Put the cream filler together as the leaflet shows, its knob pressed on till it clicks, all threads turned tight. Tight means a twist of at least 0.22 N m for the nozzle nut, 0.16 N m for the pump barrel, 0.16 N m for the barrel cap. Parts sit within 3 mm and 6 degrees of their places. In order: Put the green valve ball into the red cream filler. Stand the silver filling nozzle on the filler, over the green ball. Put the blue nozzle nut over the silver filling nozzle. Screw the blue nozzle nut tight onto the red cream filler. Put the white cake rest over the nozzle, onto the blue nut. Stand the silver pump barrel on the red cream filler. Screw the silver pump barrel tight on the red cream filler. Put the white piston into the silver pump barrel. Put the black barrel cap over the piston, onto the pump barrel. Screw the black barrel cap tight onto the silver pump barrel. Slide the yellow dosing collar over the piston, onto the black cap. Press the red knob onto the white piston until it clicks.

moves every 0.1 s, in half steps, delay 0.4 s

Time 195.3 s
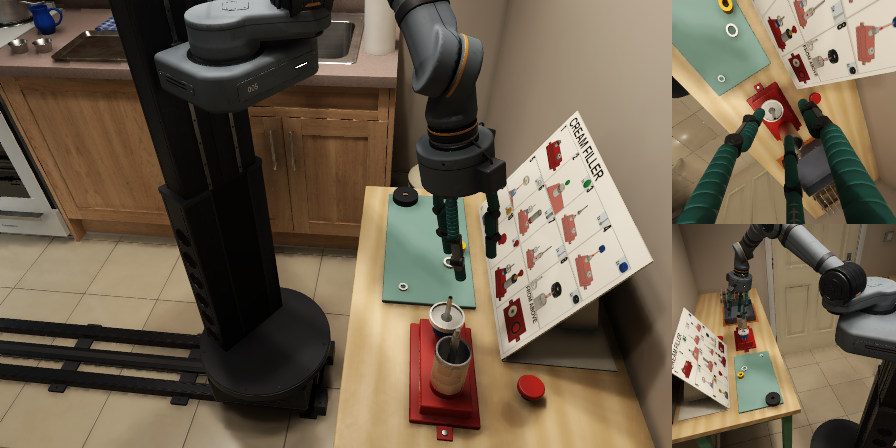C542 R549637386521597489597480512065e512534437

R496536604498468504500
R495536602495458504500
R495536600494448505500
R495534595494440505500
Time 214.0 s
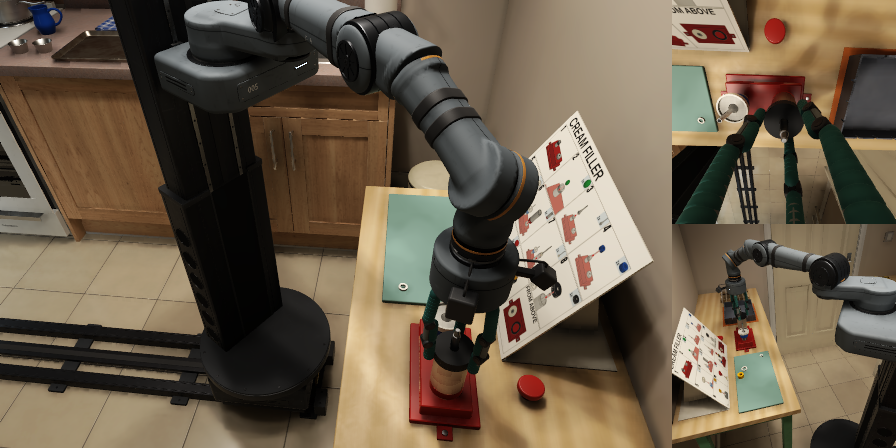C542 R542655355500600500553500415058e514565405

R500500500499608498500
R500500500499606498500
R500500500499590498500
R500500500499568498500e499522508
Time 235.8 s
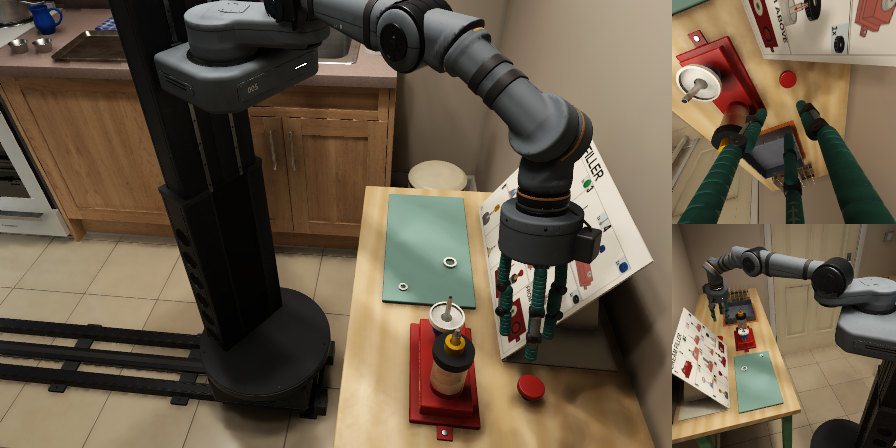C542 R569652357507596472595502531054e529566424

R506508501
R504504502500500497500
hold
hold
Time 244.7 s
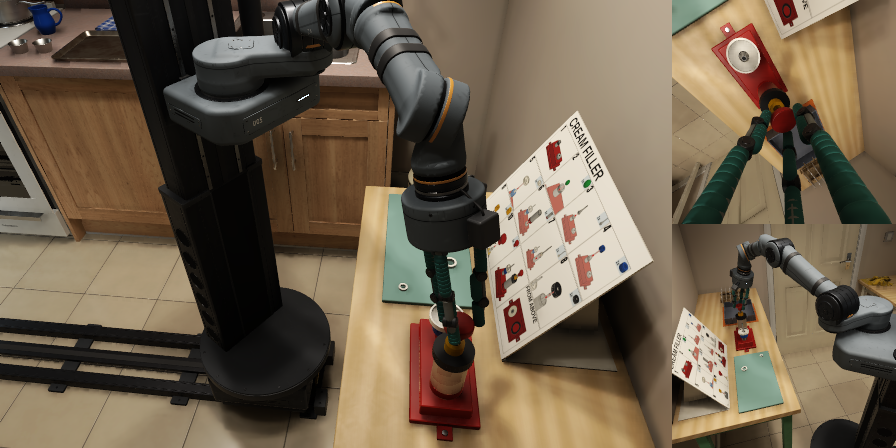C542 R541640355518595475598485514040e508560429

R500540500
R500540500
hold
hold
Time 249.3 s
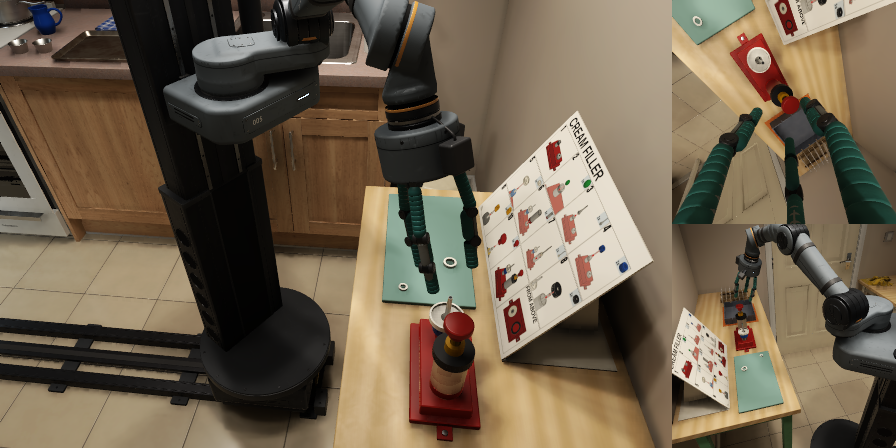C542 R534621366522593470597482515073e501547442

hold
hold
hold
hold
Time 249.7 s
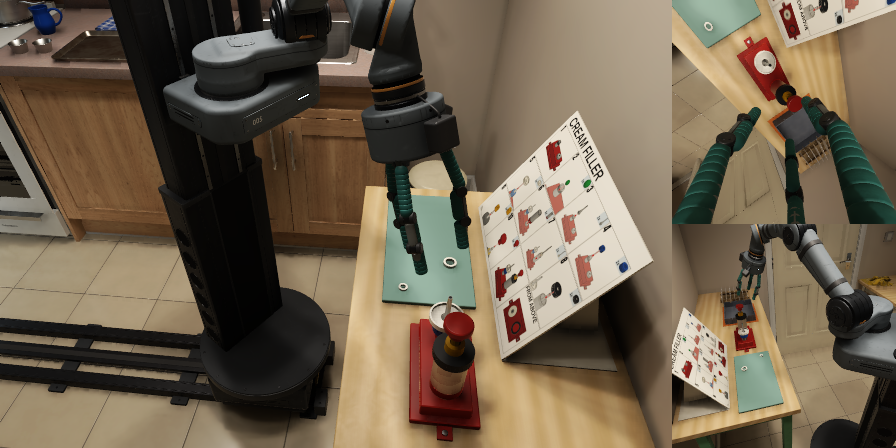C542 R532618369522593470597482515073e498542448

hold
hold
hold
hold
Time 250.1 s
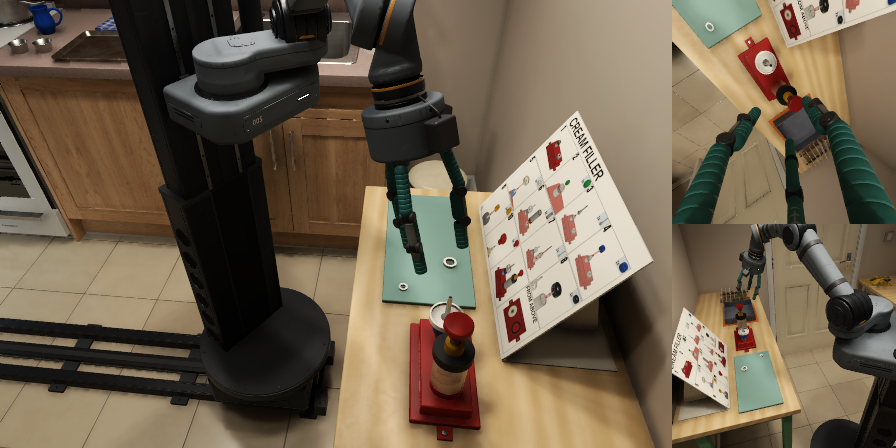C542 R531618370522593470597482515073e498542448

hold
hold
hold
hold
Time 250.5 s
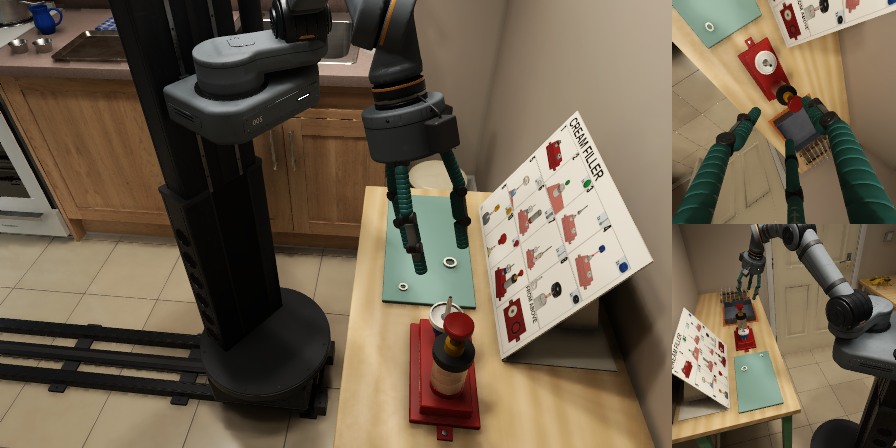C542 R531618370522593470597482515073e498542448

done
